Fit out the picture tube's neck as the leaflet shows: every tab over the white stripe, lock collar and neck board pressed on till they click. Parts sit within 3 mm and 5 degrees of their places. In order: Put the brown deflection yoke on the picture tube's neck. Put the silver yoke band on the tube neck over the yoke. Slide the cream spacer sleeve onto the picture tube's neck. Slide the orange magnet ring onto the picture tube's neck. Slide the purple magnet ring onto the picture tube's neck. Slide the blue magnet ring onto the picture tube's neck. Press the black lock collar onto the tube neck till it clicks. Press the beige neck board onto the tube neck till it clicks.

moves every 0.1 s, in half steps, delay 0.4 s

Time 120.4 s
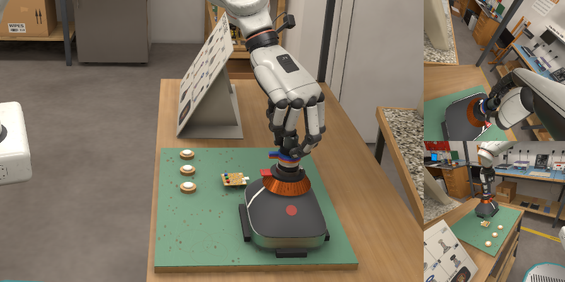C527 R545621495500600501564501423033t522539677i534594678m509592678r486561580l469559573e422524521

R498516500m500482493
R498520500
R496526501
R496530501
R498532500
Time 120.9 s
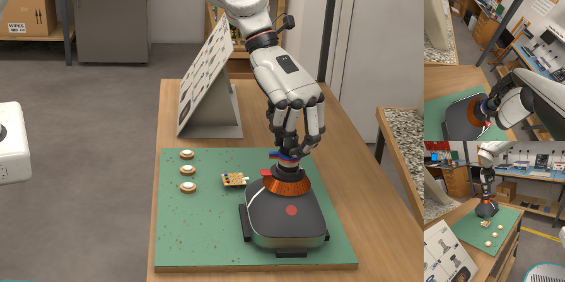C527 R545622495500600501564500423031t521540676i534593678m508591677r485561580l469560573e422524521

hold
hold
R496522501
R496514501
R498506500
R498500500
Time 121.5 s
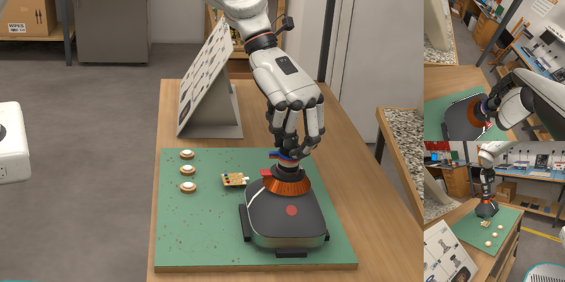C527 R545622495501600500564500423031t521539676i533593677m508590677r485561580l469560573e422524521

R498498500
R498498500
hold
hold
Rt502519495i499491498m500491497
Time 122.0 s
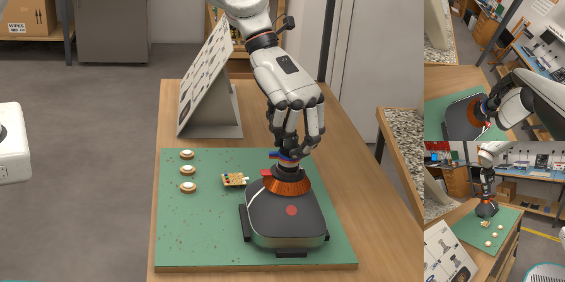C527 R545622495500600500564500423031t521539676i534593677m508590677r485561580l469560573e422524521

R498498500500502500500t500499500i500499500m500499500
Ri500501500m500501500
Rt500499500i500502500m500502500
R496498501t500499500i500502500m500502500
Rt500498500i500503500m500503500
R498496500t500492500i500509500m500510500r500497504l501497503
R498492500t500488500i500515500m500517500r501497505l500498504
R498472500t500484500i500518500m500518500r501496506l501497508
R498450500500502500500t500488500m500513500r500499508l501500505
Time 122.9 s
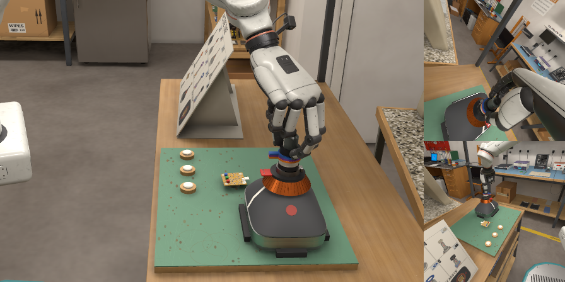C527 R545622495500600500563500422038t521536677i534596678m508594678r485561580l469560573e422524521

R496440501500514500500i500505500l501500503
R493442506500528500500r500501505l501500502
R486450513500534500500r500500503l500500502
R476460522498536502500r500500503l500500502
R470478529498536502500l500500502
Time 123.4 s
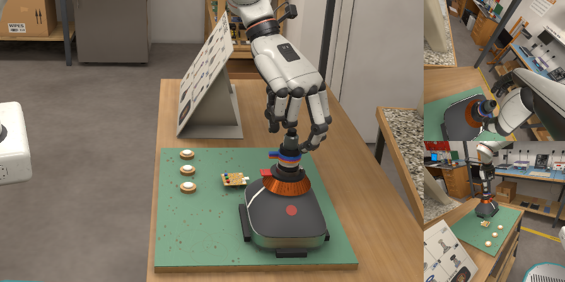C527 R544611495500600501557500418076t521518677i534616678m508615678r486557591l469557580e420522522

R466496534498534502500
R467512536498534502500
R471520535500536502500l501499501
R474526532500536502500
R476528530498536502500l501499501
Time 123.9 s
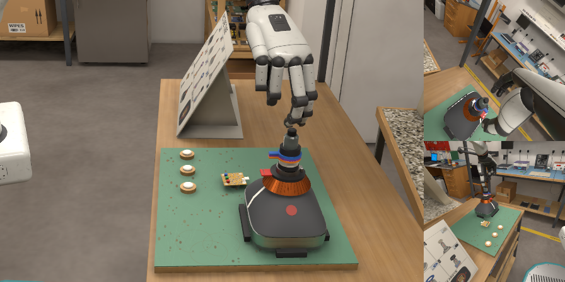C527 R538604502501600500527500404076t521518677i534615678m508615678r486557594l469556583e421523526

R477532527499536504500
R479532525500534502500
R480532523500534502500
R482532522500534502500
R485536524500536502500
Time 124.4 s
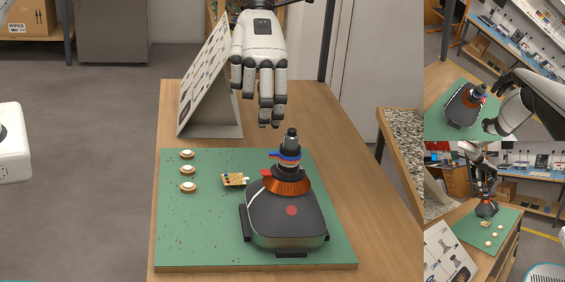C527 R532611510501600500496500400076t521518677i534615678m508615678r486557594l470555584e427528531

R485536524500536502500
R486534521500534502500
R486536519500534502500
R488536519500534500500
R490536519500534500500
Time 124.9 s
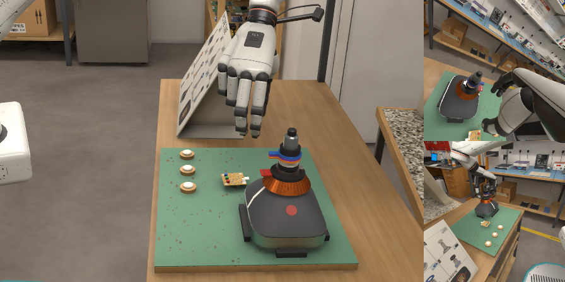C527 R528620517501600500463500407076t521518677i534615678m508615678r486557594l470555584e434536534

R488538521500536502500
R488540519502536502500
R489538517502534500500
R491540516500534500500
R492542520500534500500
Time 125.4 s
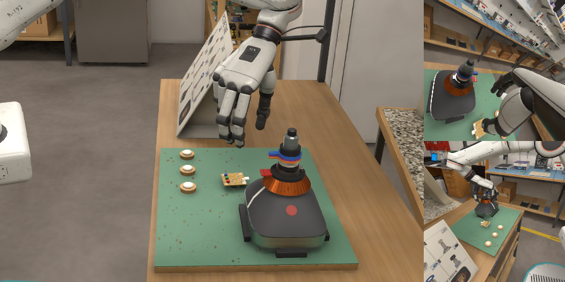C527 R525631523500600499434500425076t521518677i534615678m508615678r486557594l470555584e443547535

R492542520502534500500
R490542519502534500500
R490546519502534500500
R492548520502534500500
R494548520502534500500
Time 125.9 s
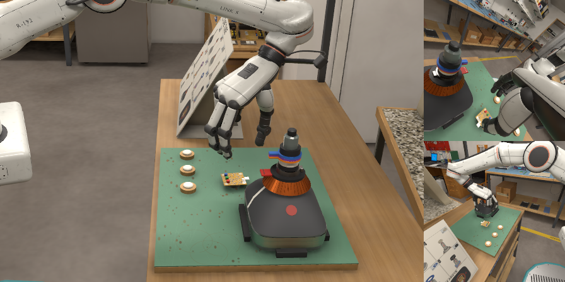C527 R523642528500600499413500451076t521518677i534615678m508615678r486557594l470555584e449558535

R496548517502528500500
R495542515502518500500
R496522509502508498500
R498504502502502498500
hold
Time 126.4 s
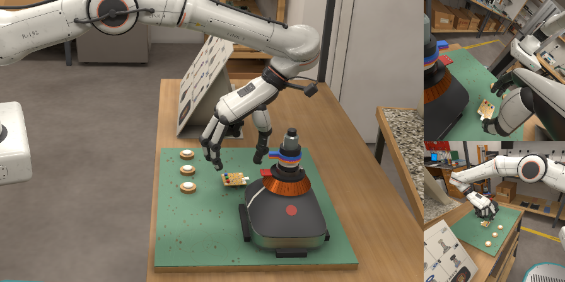C527 R521656534499600499402499480076t521518677i534615678m508615678r486557594l470555584e453569534

hold
R498500498
R497502497
R499506494
R497508497
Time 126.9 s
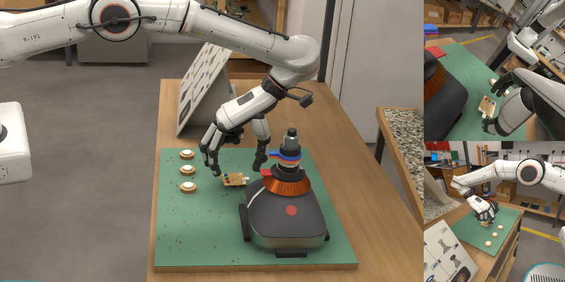C527 R521659535500600500401500484076t521518677i534615678m508615678r486557594l470555584e453570534

R498510498
R498510500
R498510500
R498508500
R498508500
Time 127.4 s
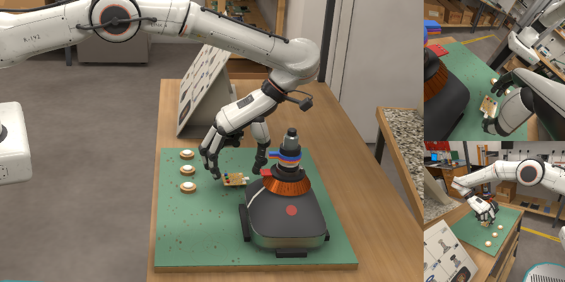C527 R521661534500600500401500484076t521518677i534615678m508615678r486557594l470555584e454570533

R498508500
R498510498
R498510498
R498510498
R498506500
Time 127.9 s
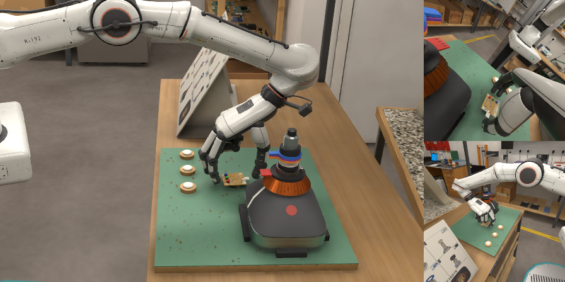C527 R521664534500600500401500484076t521518677i534615678m508615678r486557594l470555584e454572533

R498504500
R498502500
R498498498
hold
hold
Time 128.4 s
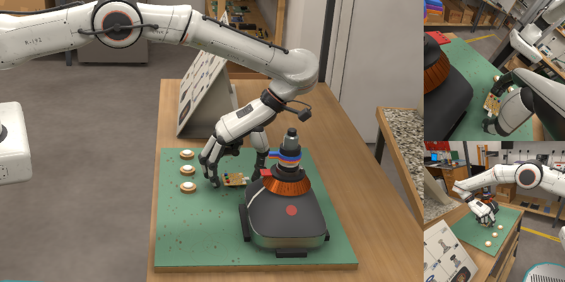C527 R521667534500600500401500484076t521518677i534615678m508615678r486557594l470555584e454573533

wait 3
R498496500500500502500
R498494500
hold
R498496500
hold
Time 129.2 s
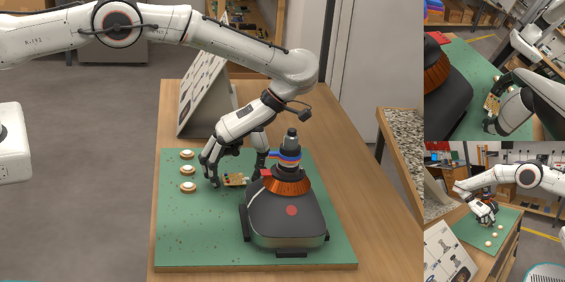C527 R521666534500600500401500484076t521518677i534615678m508615678r486557594l470555584e455574533

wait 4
R496498499
hold
R498498498
hold
hold
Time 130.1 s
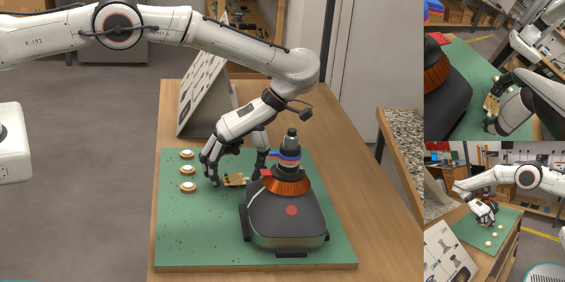C527 R521666534499600500401499484076t521518677i534615678m508615678r486557594l470555584e455574533

Rt500505500i500495500m501495500
hold
Ri500495500m500495500
Rt500504500i500495500m500495500
Rt500504500i500495500m500495500
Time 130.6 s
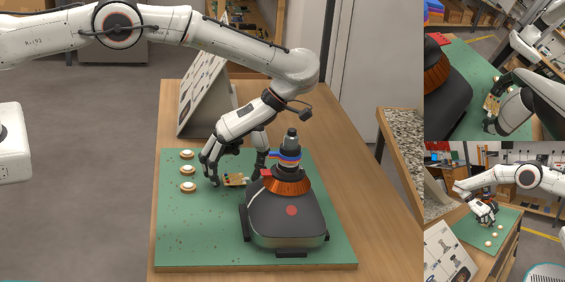C527 R521666534499600500401499484075t521519677i534614678m509615678r486557594l470555584e455574533

Ri500495500m500495500
Rt500501500i499500500m500499500
Rt500505499i499499499m500499499r500500497l500501498
Rr500500496l501500496
Rt500506499i500497500m500497499r500500496l501500496
